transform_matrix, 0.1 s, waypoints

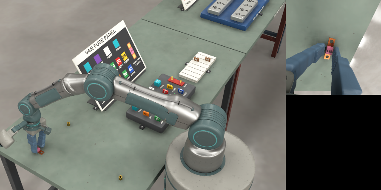R 760 17 20, 5 13 -99, 32 94 14, 24. Base. Camera 23 973 1346, 18 -72 -67, -97 -25 0
matrix: -0.945 0.324 0.045 0.760 0.327 0.936 0.133 0.017 0.000 0.140 -0.990 0.020; gripper: 0.024
base: 0.000 0.000 0.000

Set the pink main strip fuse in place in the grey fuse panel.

matrix: -0.948 0.315 0.047 0.760 0.319 0.939 0.132 0.016 -0.003 0.140 -0.990 0.011
